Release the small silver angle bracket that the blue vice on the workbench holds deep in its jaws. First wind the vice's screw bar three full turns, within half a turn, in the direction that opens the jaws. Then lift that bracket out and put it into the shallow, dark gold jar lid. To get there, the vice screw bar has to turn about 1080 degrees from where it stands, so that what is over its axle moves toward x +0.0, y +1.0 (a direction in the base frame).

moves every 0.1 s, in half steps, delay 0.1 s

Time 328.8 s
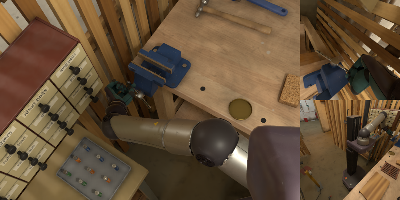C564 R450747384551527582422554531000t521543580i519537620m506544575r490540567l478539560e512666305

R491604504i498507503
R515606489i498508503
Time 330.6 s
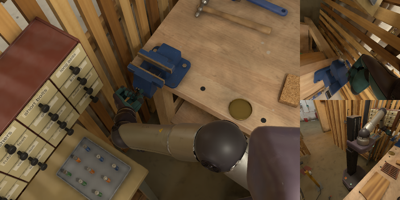C564 R457745377550527582421554531000t521543580i518541622m506544575r490540567l478539560e514656301

R443544537i499503501
R461542521i499504501
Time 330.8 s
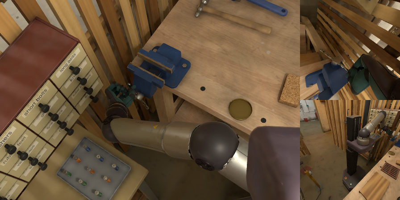C564 R450746382551527582422554531000t521543580i519540622m506544575r490540567l478539560e511664303

R476526498i499504501
R482508475i499504501
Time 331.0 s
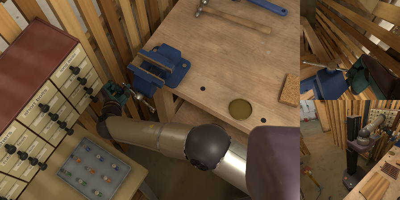C564 R446750384551527582422554531000t520543581i518542622m506544575r490540567l478539560e509671304

R482496452i499505502
R487490439i499505502e491488479
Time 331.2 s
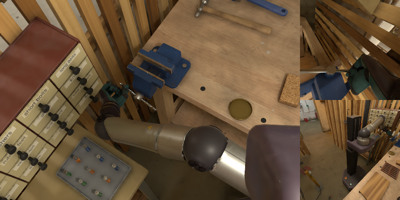C564 R444751384550527582422554531000t521543581i518544623m506544575r490540567l478539560e508673304

R509482440i500502501e501464482
R528476447i500501500
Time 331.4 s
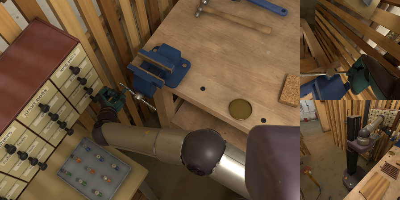C564 R443751379550527582421554530000t521544580i517547624m506544575r490540567l478539560e507672301

R532480465
R521488483
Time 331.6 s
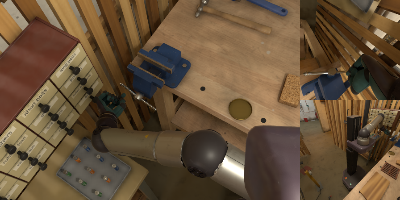C564 R444749374550527582421554530000t521544580i518547624m506544575r490540567l478539560e508667300

Ri500499500
Ri500501500
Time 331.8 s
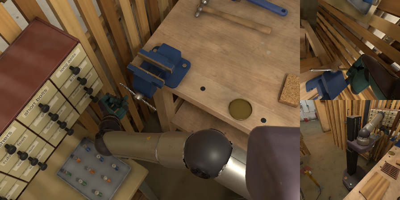C564 R446748372550527582421554530000t521544580i517547624m506544575r490540567l478539560e509664299

Ri500499500
Ri500501500
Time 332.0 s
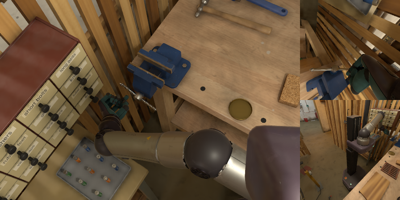C564 R446748372550527582421554530000t521544580i517548624m506544575r490540567l478539560e509664299

Rt500501505i498510503
Rt498492529i497523505
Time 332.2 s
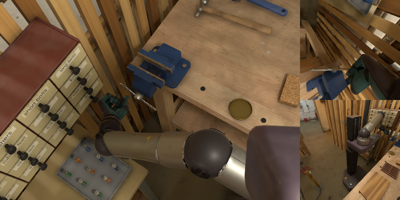C564 R446748372550527582421554530000t521544580i518546624m506544575r490540567l478539560e509664299

Rt495468543i497543503
Rt495450536i499549498l501500500
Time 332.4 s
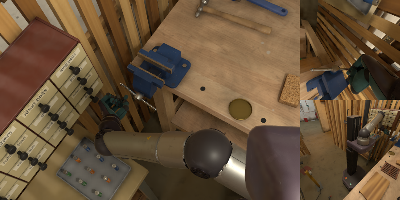C564 R446748372550527582421554530000t520545589i516556627m506544575r490540567l478539560e509664299

Rt497452515
Rt499474501
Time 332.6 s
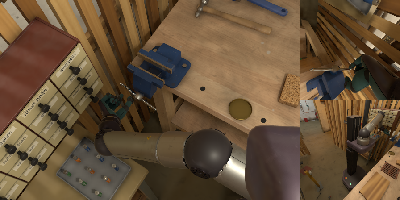C564 R446748372550527582421554530032t516517623i514585628m506544575r490540567l478539560e509664299

Rt500489498i501508498
Rt500495499i500504499
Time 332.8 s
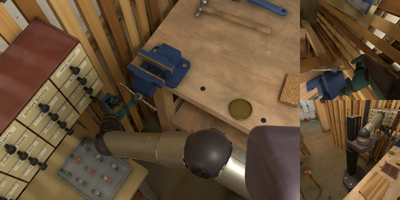C564 R446748372550527582421554530064t515493624i515601625m506544575r490540567l478538560e509664299

Ri500503499
R507492496497502503500t500511501i500491501
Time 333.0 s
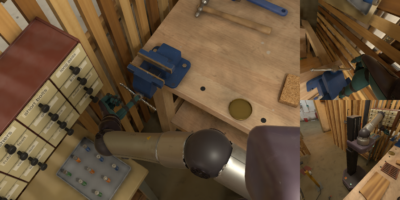C564 R446748372550527582421554530070t515489623i515605624m506544575r490540567l479538560e509664299

R522474487487506517500t500514501i500488501
R537452477477512531500t500514501i500487501
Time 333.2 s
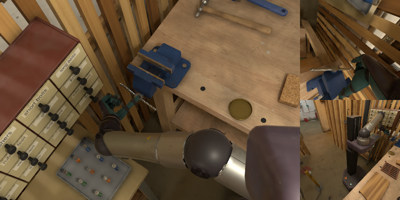C564 R446748372550527582421554530067t515491624i515603625m506544575r490540567l479538560e509663299

R551436470468516543500t500511500i500488500
R556430469462520550500t500512500i500487500
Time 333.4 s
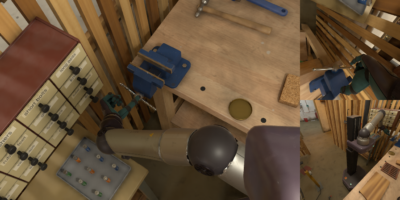C564 R449745370550535579418549530051t515502625i515593625m506544575r490540567l479538560e513657300

R558430476459522553500t500512500i500488500
R559432488459522553500t500511500i500488500
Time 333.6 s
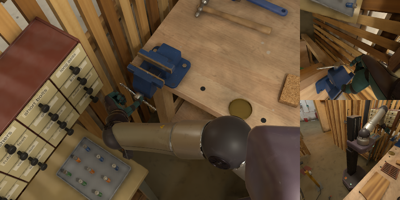C564 R453740367548550572413540530041t515508625i515585625m506544575r490540567l479538560e520647300

R557438511459522553500t500509500i500488500
R554444532459522553500t500509500i500488500
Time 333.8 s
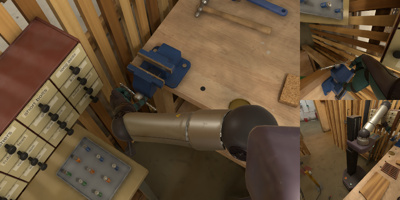C564 R458735365543565562410530531030t515515625i515578625m506544575r490540567l479538560e529638302

R546456555459524553500t500509500i500489500
R538466570459522553500t500510500i500495500
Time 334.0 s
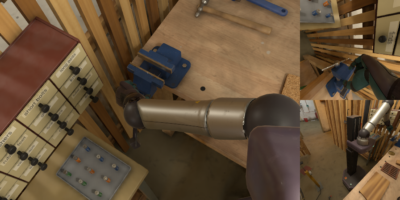C564 R463729367533581548408517535019t515522625i515568626m506543575r490540567l479538560e542631306

R533480581459522553500t500501499i500497499
R531490587459522555500t500510497i501488497m500500498r500500498l500501498
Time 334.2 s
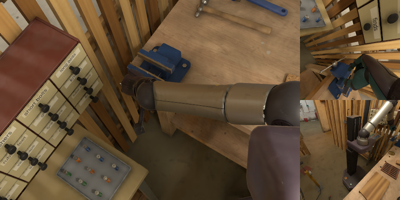C564 R465728371525588539408509539012t515526625i516564626m506543575r490540567l479538560e546631309

R532506591459522553500t500501500i500499500m500500499r500500499l500501500
R533516589464520551500t501511498i501492498m500500498r500500498l500501499
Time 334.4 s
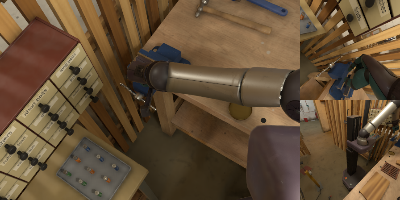C564 R467727378513595527410500544009t515528624i516562625m506544574r490540566l478539559e554633316

R530526576473516539500t499497501i499505501m500500499r500501500l501500500
R524526558483510527500t500502500i500498500m500500501r500500501
